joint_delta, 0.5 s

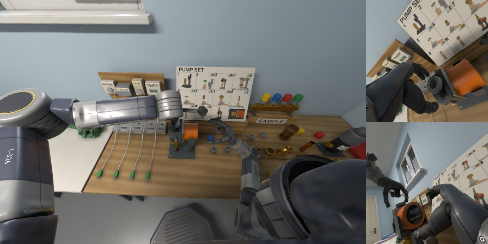R joints 90 9 -55 73 123 -89 -52, 427 -245 201, 28 96 0, 68 -20 70, 91, tips 15 -7 124, 24 99 125, 6 98 126, -10 41 64, -21 39 59. L joints 5 98 -91 97 58 -87 79, 469 -65 279, 6 11 -99, -98 22 -4, 67, tips 15 -6 124, 24 -88 125, 6 -88 125, -10 -41 64, -22 -39 58. Torso joints 685. Base. Head -14 49. Camera 109 -22 693, 64 -16 -75, -25 -97 0

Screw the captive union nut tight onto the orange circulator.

R494536508472528480500498t500502500i500500500m500500500r500499502l500500500 L704409534643419623599499t500499500i500500500m500500500r500500502l501500501 B500500500
